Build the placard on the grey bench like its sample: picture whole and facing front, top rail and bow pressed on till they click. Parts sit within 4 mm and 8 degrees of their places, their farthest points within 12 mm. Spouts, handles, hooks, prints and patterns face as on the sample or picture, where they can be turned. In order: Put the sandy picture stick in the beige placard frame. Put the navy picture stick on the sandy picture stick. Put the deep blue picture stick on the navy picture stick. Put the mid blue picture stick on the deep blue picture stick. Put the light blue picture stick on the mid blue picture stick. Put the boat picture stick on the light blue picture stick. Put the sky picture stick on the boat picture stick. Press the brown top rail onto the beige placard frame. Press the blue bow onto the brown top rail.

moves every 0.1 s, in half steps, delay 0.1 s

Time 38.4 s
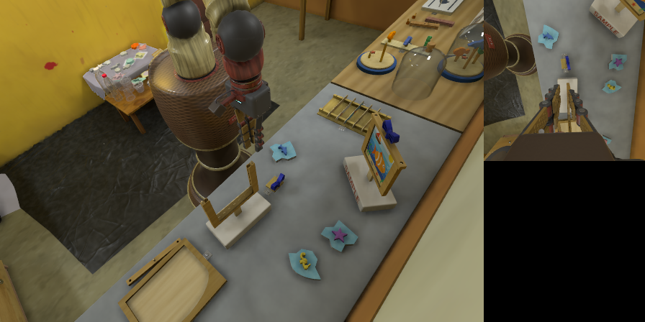C552 R493627367500600500567500426018e450498448

R568518582502498498500
R566526582
R566530580500498498500
R564536578
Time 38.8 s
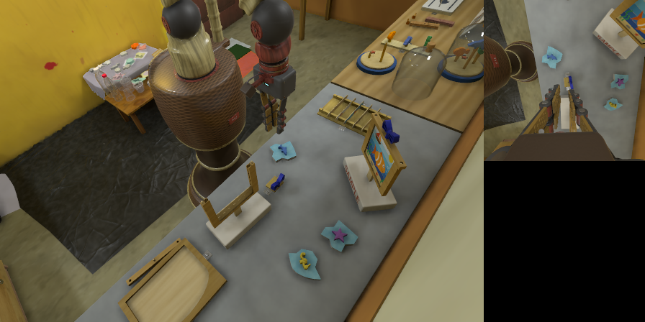C552 R509633384500600499568500427018e455497454

R564538578502498498500
R564540578
R564540576502498498500
R564540576500498498500
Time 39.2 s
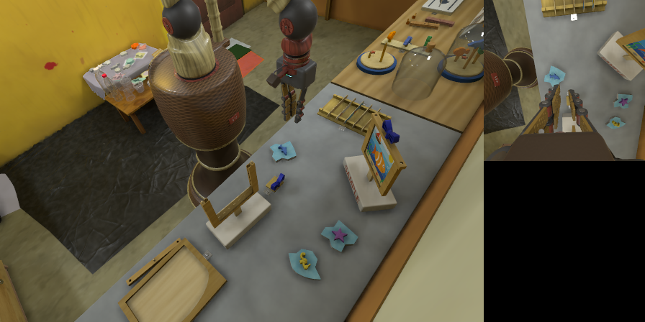C552 R523641401499600500569500428018e462499456

R562538578500498498500
R562538578502498498500
R564540576502498498500
R566540574
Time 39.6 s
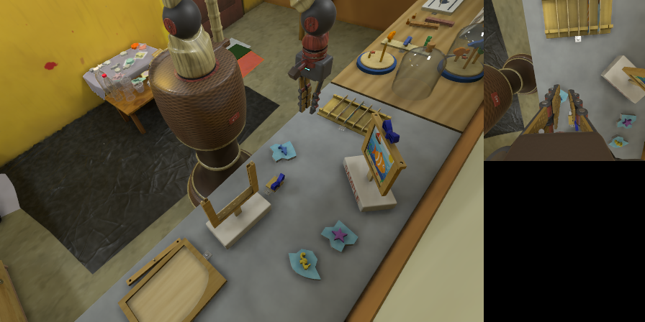C552 R538649417499600499570500429018e472503459

R562540576502498498500
R562540576
R562540576500498498500
R564540576
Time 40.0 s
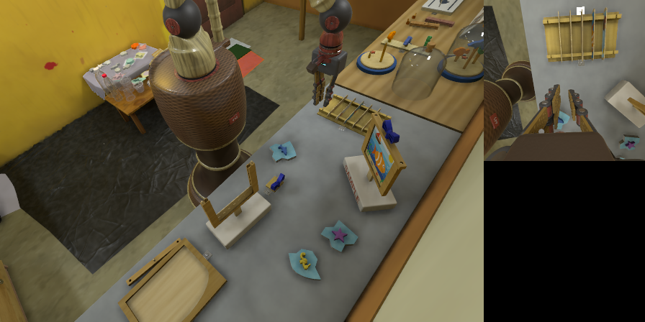C552 R552658433499600499571500430018e484509463

R564540578502498498500
R564540576502498498500
R560538572502498498500
R550540560
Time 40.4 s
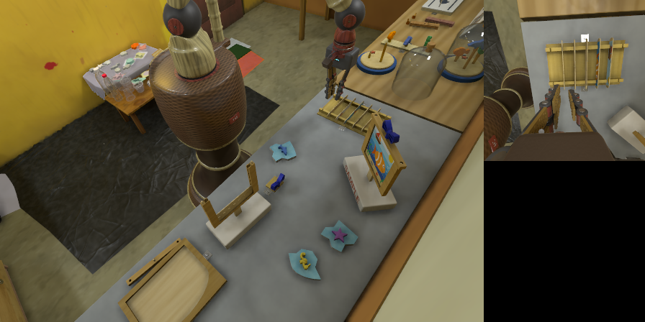C552 R566666450499600500572500431018e496516469

R536542544
R518538524
R506532510
R500520502
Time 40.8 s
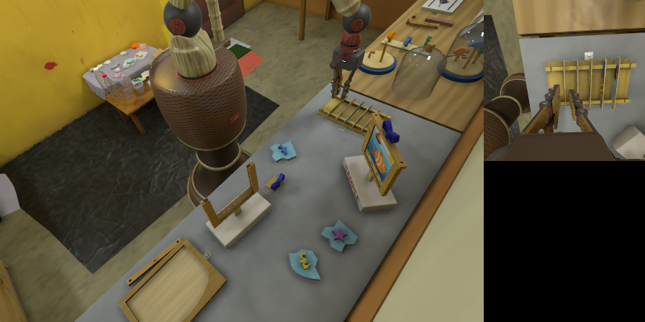C552 R572674456499600500572501431018e503522471

R500510500
hold
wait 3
R496500500
R494500498
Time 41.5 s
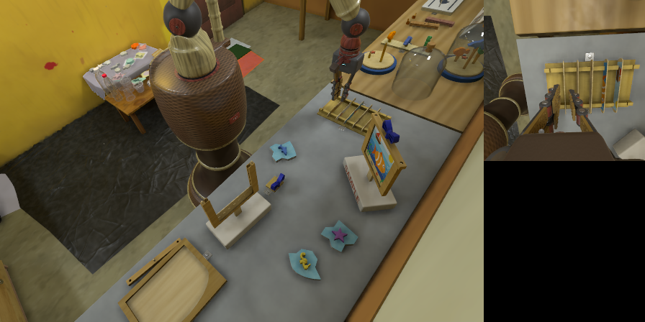C552 R572676456500600500572500431018e504523471

hold
hold
hold
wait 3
R498506500
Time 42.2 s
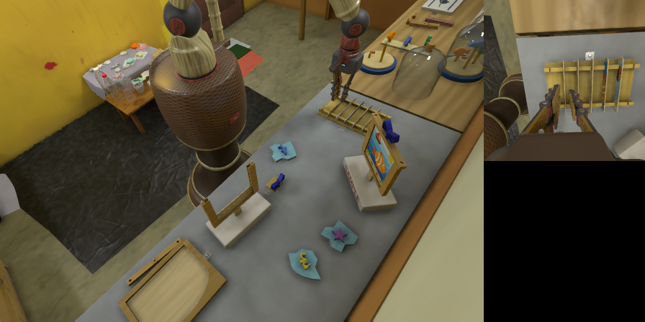C552 R572676456500600500572500431018e504523471

R498516500
R496528500
R496534500
R496530500
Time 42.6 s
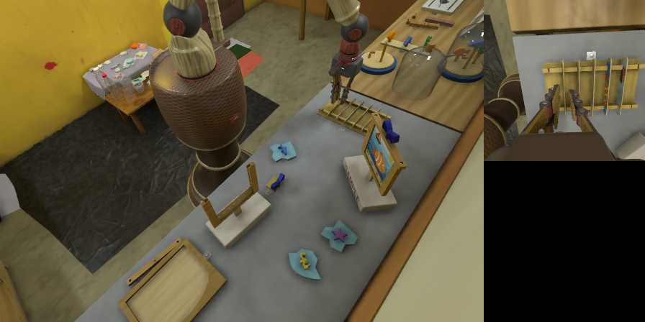C552 R572682456500600500572500431018e507527470

R496522500
R496512500
R498506500
hold
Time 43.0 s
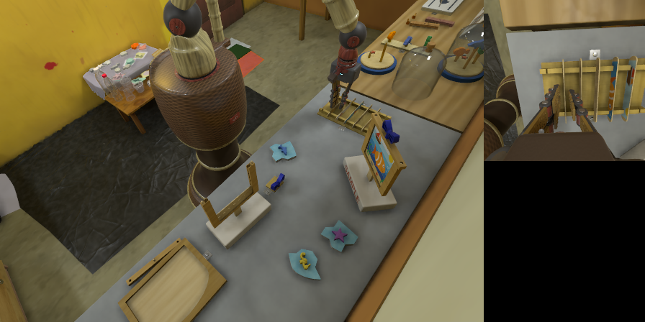C552 R572685456500600500572500431018e508529470

hold
R498498500500498500482
hold
hold
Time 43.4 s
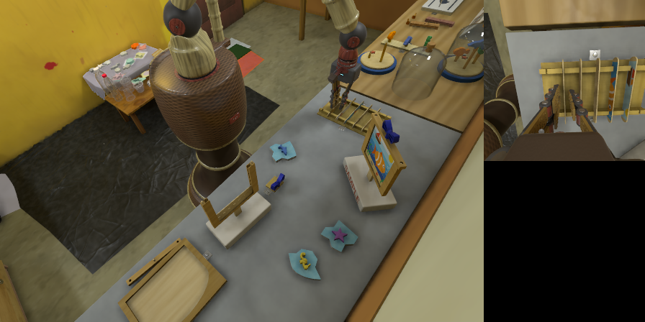C552 R572685456500600500573501431018e509529469

hold
hold
hold
hold
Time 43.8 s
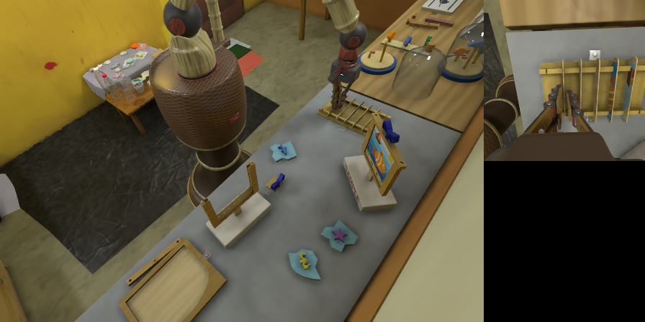C552 R572685456500600500573501431002e509529469

hold
hold
hold
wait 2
R498488502
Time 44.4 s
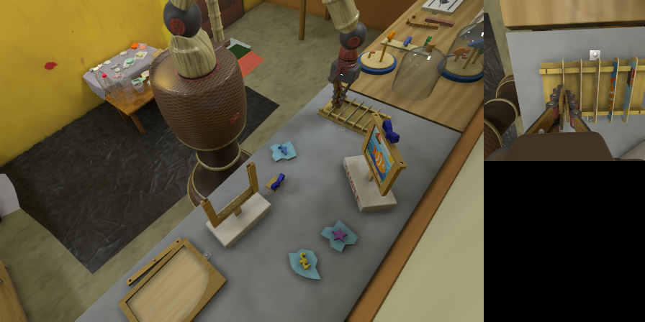C552 R572685456500600500573501431001e509529469

R496472500
R494452498
R490436494
R478424480500502500500
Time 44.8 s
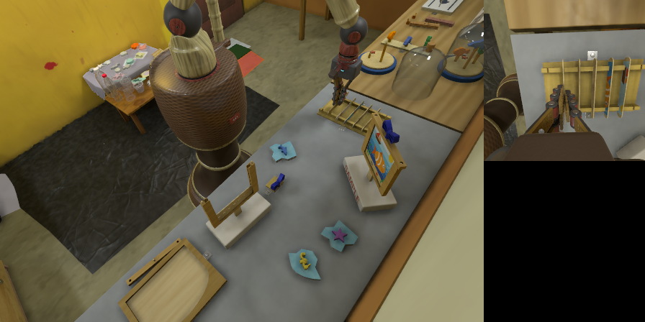C552 R572678455500600500573500431001e503523470

R462420464
R446432446
R436448434
R430458428500502502500
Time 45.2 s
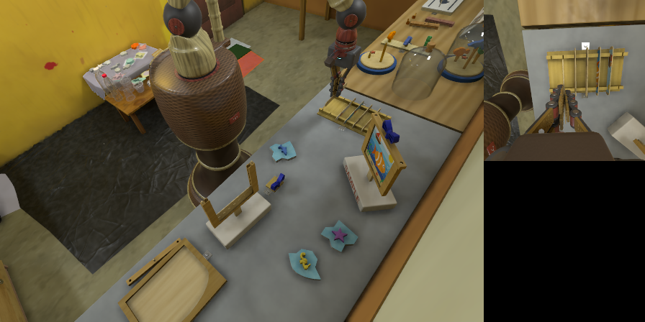C552 R563663446501600501572500431001e490512467

R430460428
R430460428498502502500
R430460428
R428460428498502502500
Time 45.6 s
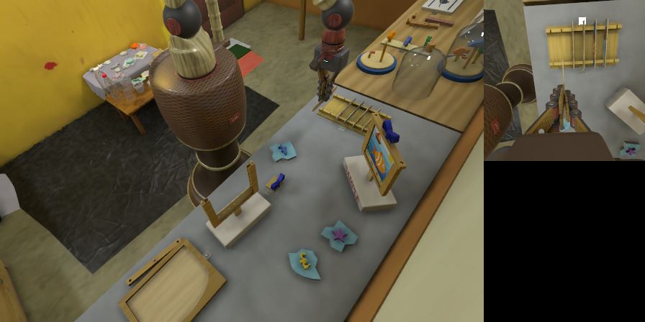C552 R548654431501600501571500430001e477505462

R428460426
R430460426498502502500
R428460426
R430460426500502502500
